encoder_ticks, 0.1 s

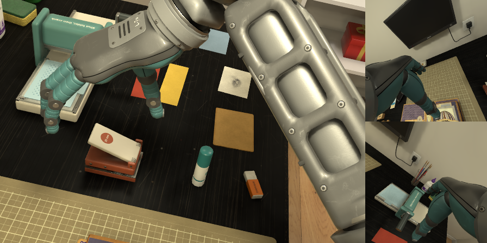R joints 78 35 -63 99 -128 88 -128, 613 -121 1042, 1 1 -100, 100 5 1, 96, tips 15 -12 123, 21 106 124, 4 106 125, -13 107 122. L joints 73 69 -50 115 -118 95 -125, 530 351 1095, 1 -1 -100, -95 -31 -1, 96, tips 15 12 123, 21 -106 124, 4 -106 125, -13 -107 122. Torso joints 368. Camera 437 727 1469, 1 -72 -70, -98 -16 15
2933,2449,1327,3175,594,3052,593,96,15,-12,123,21,106,124,4,106,125,-13,107,122,2880,2828,1481,3362,707,3125,630,96,15,12,123,21,-106,124,4,-106,125,-13,-107,122,368

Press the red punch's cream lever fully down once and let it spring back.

2933,2449,1327,3175,594,3052,593,96,15,-12,123,21,106,124,4,106,125,-13,107,122,2881,2828,1481,3362,707,3125,630,85,63,-30,117,23,-123,115,4,-122,122,-13,-115,119,368
